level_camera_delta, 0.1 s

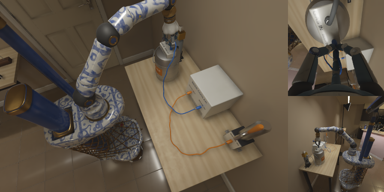R 101 612 687, 12 99 -4, 92 -13 -37, 6, tips 0 -11 147, 9 5 147, -11 6 147. Base. Camera 1760, -10 87 48, 99 11 0

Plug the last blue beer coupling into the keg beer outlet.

R500500500500500500494t500510496i491495495m512493494 B500500500
